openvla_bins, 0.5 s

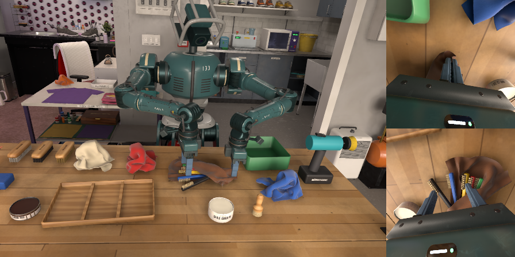R -25 136 964, -6 90 43, -22 -43 87, 68. L 155 167 1007, -6 90 43, 3 44 -90, 3. Base. Camera 604, 6 -90 -43

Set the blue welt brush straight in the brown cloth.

131 147 116 128 120 126 177 128 128 128 128 128 128 0 128 128 128
